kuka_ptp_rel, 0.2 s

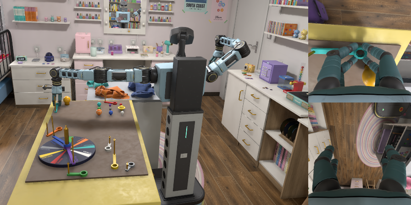R joints 15 130 -8 103 -50 91 95, 354 -444 240, 0 0 -100, 0 100 0, 112, tips 19 -66 131, 19 66 131, -19 66 131, -19 -66 131. L joints 82 89 -87 31 -87 85 -61, 235 791 31, 0 5 -100, 100 -4 0, 7, tips 19 12 130, 19 -11 130, -19 -12 130, -19 15 130. Torso joints 594. Base. Camera -1673 676 766, 89 -27 -36, -27 -96 5

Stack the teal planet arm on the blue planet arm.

R: PTP_REL {A1 -0.11, A2 0.01, A3 0.07, A4 -0.01, A5 0.01, A6 -0.03, A7 0.03}
L: PTP_REL {A1 0.00, A2 -0.08, A3 0.13, A4 -0.10, A5 -0.12, A6 0.08, A7 -0.02}
L: GRIP(0.0)
